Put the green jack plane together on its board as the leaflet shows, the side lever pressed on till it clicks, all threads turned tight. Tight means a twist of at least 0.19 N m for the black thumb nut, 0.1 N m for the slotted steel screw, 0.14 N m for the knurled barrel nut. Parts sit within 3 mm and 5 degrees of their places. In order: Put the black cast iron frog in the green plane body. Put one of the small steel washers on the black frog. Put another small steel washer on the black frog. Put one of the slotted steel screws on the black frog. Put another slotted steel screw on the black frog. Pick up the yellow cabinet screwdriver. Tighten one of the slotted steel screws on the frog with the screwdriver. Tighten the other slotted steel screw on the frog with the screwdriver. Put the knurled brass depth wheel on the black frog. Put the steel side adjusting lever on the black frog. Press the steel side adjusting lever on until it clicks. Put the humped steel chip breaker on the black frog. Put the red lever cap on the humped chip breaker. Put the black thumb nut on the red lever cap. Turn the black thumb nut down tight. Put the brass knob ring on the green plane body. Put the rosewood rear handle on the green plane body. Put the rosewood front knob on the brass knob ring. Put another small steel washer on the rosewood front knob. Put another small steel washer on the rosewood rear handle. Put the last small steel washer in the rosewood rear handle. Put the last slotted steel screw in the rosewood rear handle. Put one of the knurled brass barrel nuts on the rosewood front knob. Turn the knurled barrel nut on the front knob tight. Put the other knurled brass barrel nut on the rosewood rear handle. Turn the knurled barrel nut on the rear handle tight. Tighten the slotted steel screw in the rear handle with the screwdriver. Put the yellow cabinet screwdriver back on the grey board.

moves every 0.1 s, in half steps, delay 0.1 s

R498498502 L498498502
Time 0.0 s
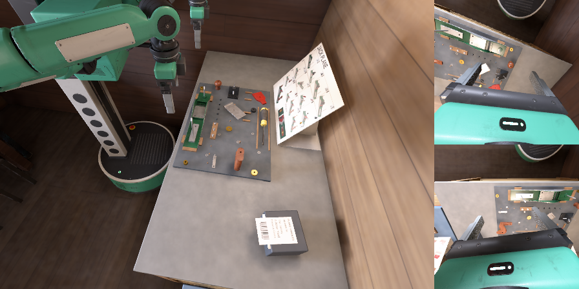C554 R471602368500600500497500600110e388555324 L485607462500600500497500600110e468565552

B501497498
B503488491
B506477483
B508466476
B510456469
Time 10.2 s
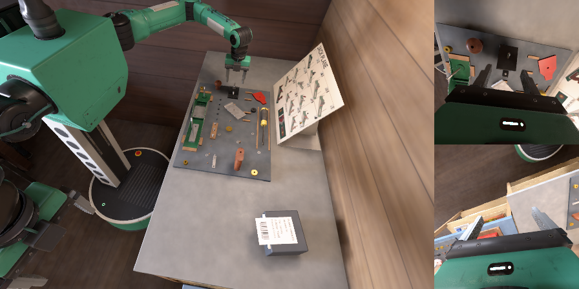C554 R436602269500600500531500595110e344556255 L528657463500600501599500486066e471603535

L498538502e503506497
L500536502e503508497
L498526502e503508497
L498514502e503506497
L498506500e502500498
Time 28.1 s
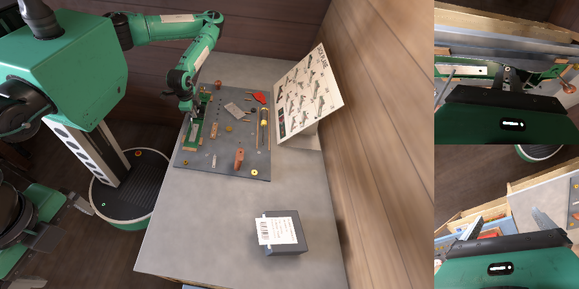C554 R436603268500600500531500595110e344556255 L481670416522596514515482597014e497606496

L498492502
L494480499
L489464494
L486450489
Re502498500 L490444488498498502500e505466485
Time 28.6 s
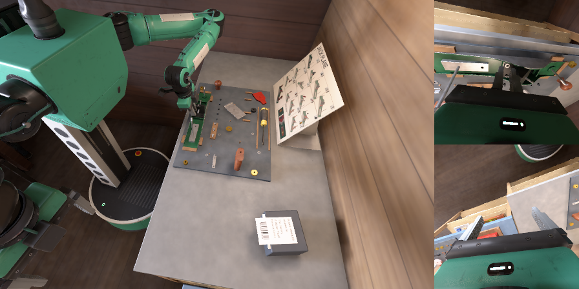C554 R436602269500600500531500595110e344556255 L480664415522596514515482597014e498604495

L499444487497498503500
L520458482497500505500
L548482468494500509500
L572496452493498515500
L591500442490498516500
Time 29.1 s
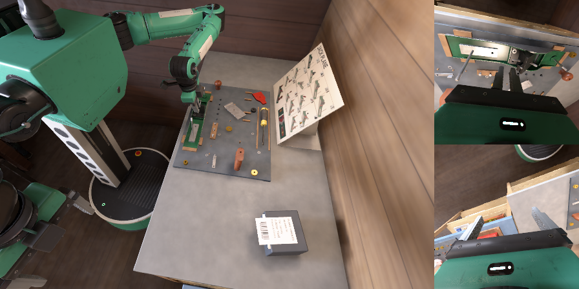C554 R436602269500600500531500595110e344556255 L486654408516598511515487598014e499598493

L598510436488498518500e508514471
L593528441488500518500
L571550456491500514500
L540572478492498508500
L513568495495500503500
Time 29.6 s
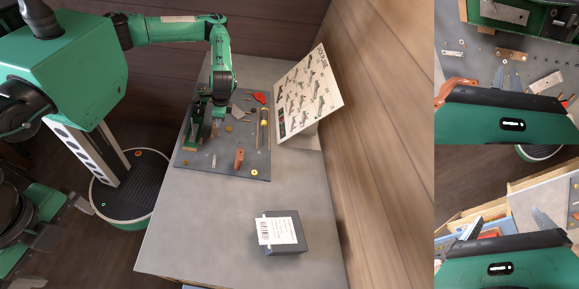C554 R436603268500600500531500595110e344556255 L510665393499600502514498599014e501606484

L500550502498500502500
L498526502
hold
hold
hold
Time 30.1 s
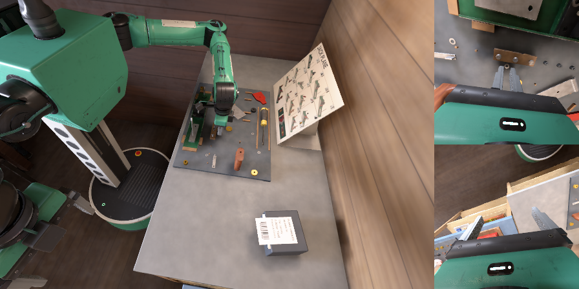C554 R436602268500600500531500595110e344556255 L510672393499600501514499599014e501610484

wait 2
L500508502498500500505
L500516502
L499518504
L500516502
L500510502
